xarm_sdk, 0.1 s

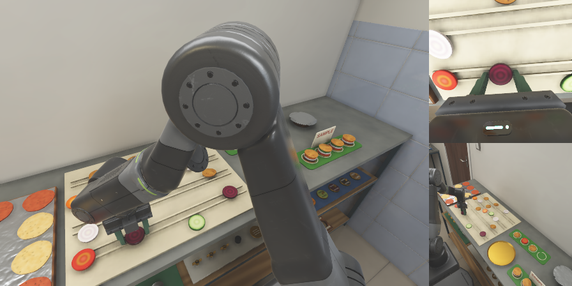R 432 293 29, 0 0 -100, 0 -100 0, 55. Base. Camera 46 276 601, 69 -41 -60, -49 -87 3
arm.set_servo_cartesian([432.0, 293.0, 28.5, -179.8, -0.1, -0.1])
arm.set_gripper_position(429)
base.move(0.0, 0.0, 0.0)

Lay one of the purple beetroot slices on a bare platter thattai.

arm.set_servo_cartesian([432.2, 291.9, 28.7, -179.9, 0.0, -0.1])
arm.set_gripper_position(413)
base.move(0.0, -0.1, 0.0)
